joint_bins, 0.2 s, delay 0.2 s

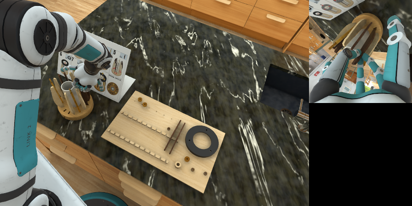R joints -31 39 105 46 45 144, 452 382 203, -24 45 -86, -86 -51 -3, 4, tips 0 -10 147, 93 -30 143, 6 8 147, -6 8 147, -93 -30 143. Torso joints 913. Base. Camera 205 -214 954, 45 32 -83, 66 -75 7

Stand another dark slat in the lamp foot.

128 130 128 129 127 127 0 128 128 128 128 128 128 128 128 128 128 128 128 128 128 128 128 128 128 128
